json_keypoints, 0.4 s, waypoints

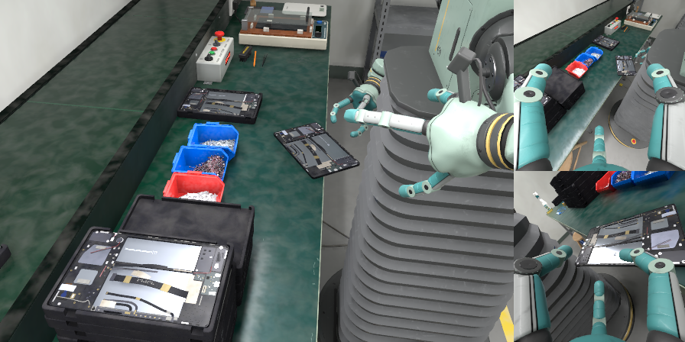R 241 -277 58, 44 83 -34, 28 -49 -83, 73, tips 0 -53 147, 36 21 147, -34 19 147. L 227 343 424, 50 -73 -48, -59 -68 43, 142, tips 0 82 147, 71 -41 147, -71 -41 147. Camera 353 883 762, 11 -78 -62, -99 -14 1
{"right": {"points": [188.5, -376.5, 98.6, 227.8, -254.1, 96.1, 254.1, -299.2, 19.5], "thumb": [0.0, -52.5, 146.6], "index": [36.3, 20.8, 146.7], "middle": [-33.6, 19.2, 146.8]}, "left": {"points": [167.6, 430.3, 480.5, 179.6, 287.7, 458.4, 274.9, 398.7, 388.6], "thumb": [0.0, 82.0, 146.6], "index": [71.1, -41.1, 146.5], "middle": [-71.1, -41.0, 146.5]}}

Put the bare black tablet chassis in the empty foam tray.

{"right": {"points": [145.4, -357.0, 31.6, 230.2, -268.6, 55.7, 234.5, -280.9, -11.4], "thumb": [0.0, -34.1, 146.7], "index": [26.8, 15.3, 146.7], "middle": [-26.7, 15.4, 146.8]}, "left": {"points": [167.2, 430.4, 480.2, 179.3, 287.9, 458.1, 274.5, 398.9, 388.3]}}
